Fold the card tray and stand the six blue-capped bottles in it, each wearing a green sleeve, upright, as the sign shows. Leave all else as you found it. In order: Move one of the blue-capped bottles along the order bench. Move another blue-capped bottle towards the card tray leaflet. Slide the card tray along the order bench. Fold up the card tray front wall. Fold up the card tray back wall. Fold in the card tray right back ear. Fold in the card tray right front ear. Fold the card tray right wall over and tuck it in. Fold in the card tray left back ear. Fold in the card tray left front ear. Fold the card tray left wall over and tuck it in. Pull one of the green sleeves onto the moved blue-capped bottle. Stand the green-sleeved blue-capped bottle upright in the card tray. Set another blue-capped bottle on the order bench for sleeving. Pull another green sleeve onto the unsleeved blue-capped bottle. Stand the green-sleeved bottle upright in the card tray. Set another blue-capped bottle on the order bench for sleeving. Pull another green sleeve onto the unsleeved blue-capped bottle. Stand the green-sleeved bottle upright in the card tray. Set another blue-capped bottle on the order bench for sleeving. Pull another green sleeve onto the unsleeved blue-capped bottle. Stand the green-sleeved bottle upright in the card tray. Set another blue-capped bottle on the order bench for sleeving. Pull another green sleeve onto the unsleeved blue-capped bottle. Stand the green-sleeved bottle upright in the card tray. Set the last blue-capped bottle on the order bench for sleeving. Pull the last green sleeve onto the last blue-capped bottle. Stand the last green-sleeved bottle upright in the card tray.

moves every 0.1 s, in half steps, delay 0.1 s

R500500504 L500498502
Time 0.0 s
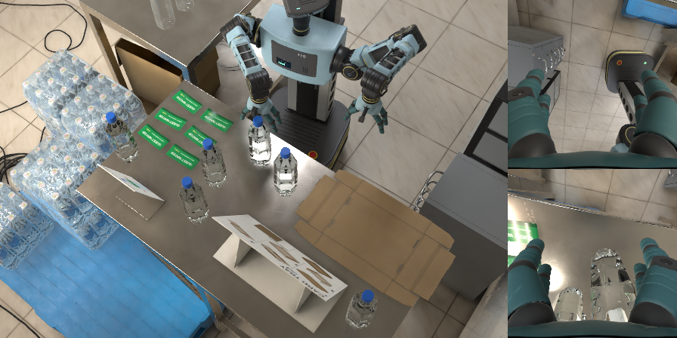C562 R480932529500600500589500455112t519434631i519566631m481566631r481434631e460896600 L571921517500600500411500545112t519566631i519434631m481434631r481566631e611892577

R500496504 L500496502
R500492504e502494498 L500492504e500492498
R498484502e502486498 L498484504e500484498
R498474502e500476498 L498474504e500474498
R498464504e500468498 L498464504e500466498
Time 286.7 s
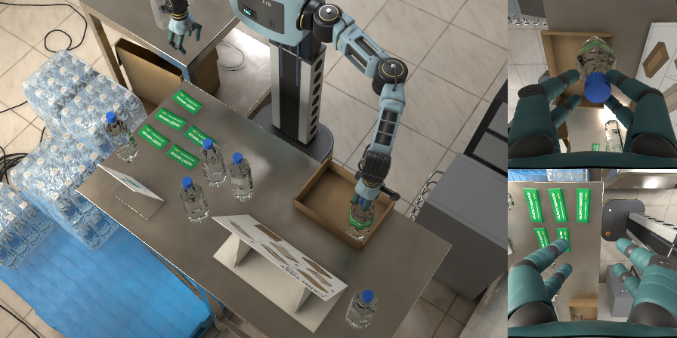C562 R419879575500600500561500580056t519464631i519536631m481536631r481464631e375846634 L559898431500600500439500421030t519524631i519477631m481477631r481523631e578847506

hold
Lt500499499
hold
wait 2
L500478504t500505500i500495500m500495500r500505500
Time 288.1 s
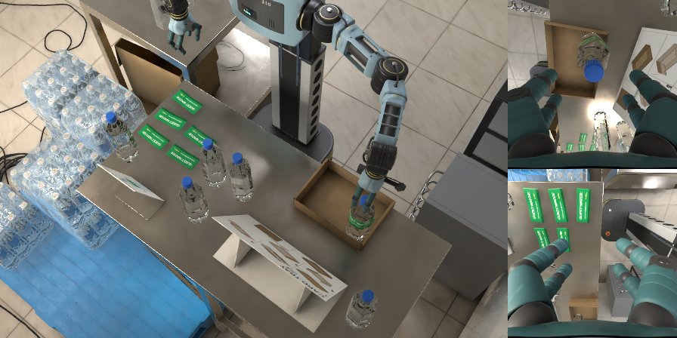C562 R419879575500600500561500580056t519464631i519536631m481536631r481464631e375846634 L558885431494600499453496412093t519555631i519447632m481447632r481553632e577844505

L474470494496422526500t500502500
L466474492496416528500
L460478490496412528500
L456484488496410530500
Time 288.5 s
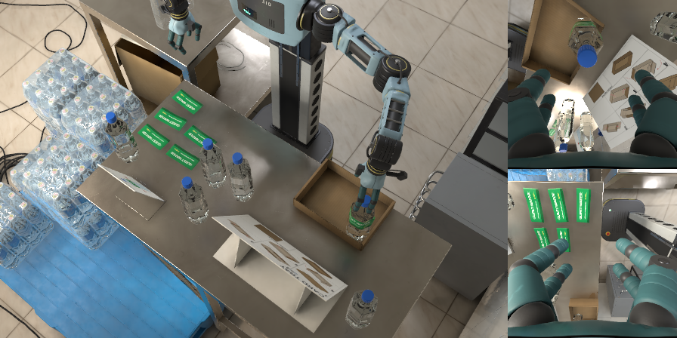C562 R419879576500600500561500580056t519464631i519536631m481536631r481464631e375846634 L554881429483598492493490401102t519559631i519441631m481441631r481558631e579844507

L456486488496410530500
L456492490496412532500
L458494490494414530500
L458498490494418528500
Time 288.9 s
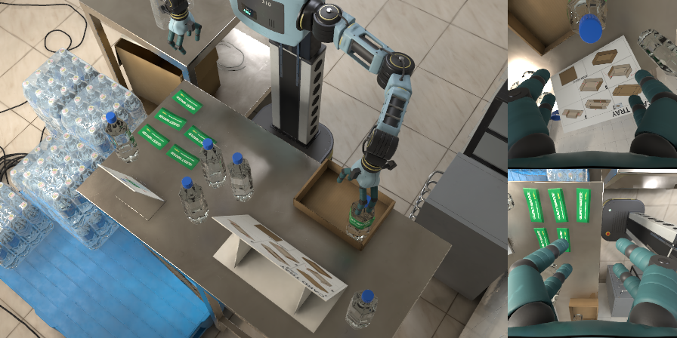C562 R419879575500600500561500580056t519464631i519536631m481536631r481464631e375846634 L547879426475594479541491409102t519559631i519441631m481441631r481559631e582844509

L462500492496424526500
L466504494496434524500
L472508494496444522500
L482506498498462514500
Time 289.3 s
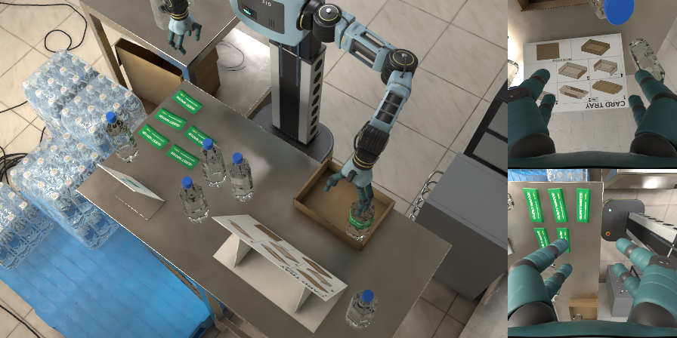C562 R419879576500600500561500580056t519464631i519536631m481536631r481464631e375846634 L542879424473590465574496433102t519559631i519441631m481441631r481559631e585845512

hold
L496500502500492504500
hold
hold
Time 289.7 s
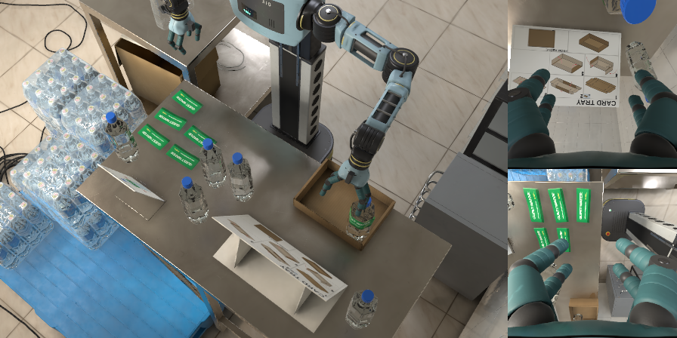C562 R419879575500600500561500580056t519464631i519536631m481536631r481464631e375846634 L540880423474588462582500443102t519559631i519441631m481441631r481559631e586845513

L500498504
hold
B500506500
B501518500
B501531500
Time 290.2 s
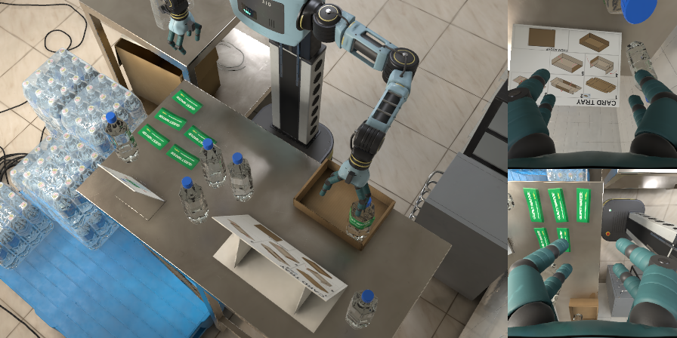C562 R419879575500600500561500580056t519464631i519536631m481536631r481464631e375846634 L540880423473588461582500443102t519559631i519441631m481441631r481559631e587845513

B501541500
B501549501
B502555501
B502557500
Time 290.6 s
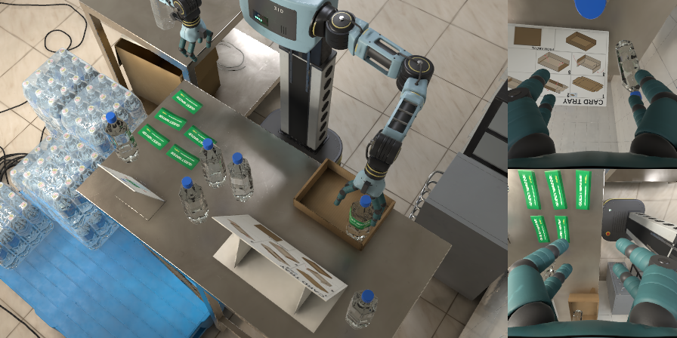C562 R433879563500600500560500580056t519464631i519536631m481536631r481464631e392846619 L555880411473588462582500443102t519559631i519441631m481441631r481559631e604845499

B502555500
B502549500
R496500506 B501541500
B501531500
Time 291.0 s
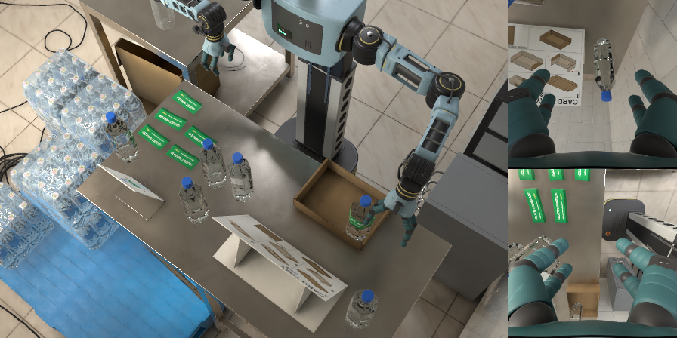C562 R451879549500600500561500580056t519464631i519536631m481536631r481464631e408846607 L572881397473588462582500443102t519559631i519441631m481441631r481559631e619845486

B500519500
hold
hold
hold
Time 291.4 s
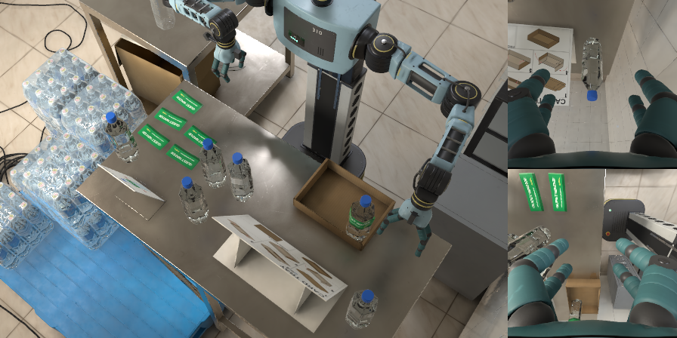C562 R456879544500600500561500580056t519464631i519536631m481536631r481464631e412846604 L578881392473588462582500443102t519559631i519441631m481441631r481559631e624845483

hold
hold
hold
hold
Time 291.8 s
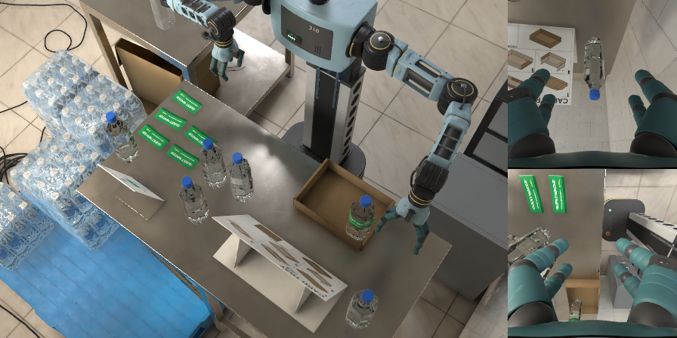C562 R455879545500600500561500580056t519464631i519536631m481536631r481464631e411846603 L576880393473588461582500443102t519559631i519441631m481441631r481559631e623845483

hold
hold
hold
hold
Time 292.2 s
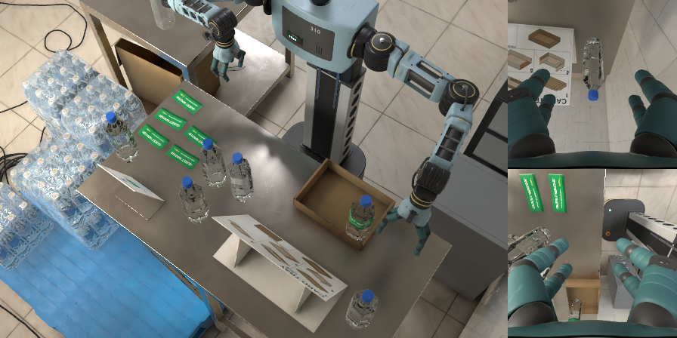C562 R455879545500600500561500580056t519464631i519536631m481536631r481464631e411846604 L577880393473588462582500443102t519559631i519441631m481441631r481559631e623845483

hold
L490534488490498506500
L480566474480498514500
L470596462472498518500
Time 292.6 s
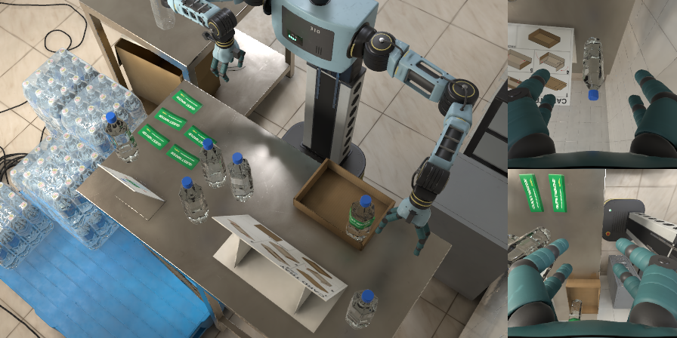C562 R455879545500600500561500580056t519464631i519536631m481536631r481464631e411846603 L577881393473588461582500443102t519559631i519441631m481441631r481559631e623845483

L466608456468496522500
L466612454468496522500
L468614454466496524500
L468614454466496524500
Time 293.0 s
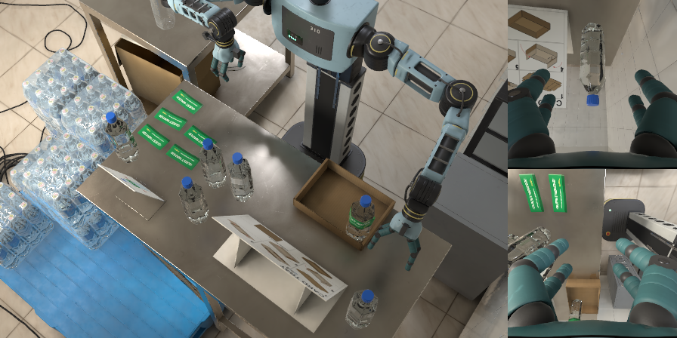C562 R455879545500600500561500580056t519464631i519536631m481536631r481464631e411846603 L572896385465578448583500444102t519559631i519441631m481441631r481559631e623847483

L466610452468496522500
L462590446476496516500
L458566438
L454546430
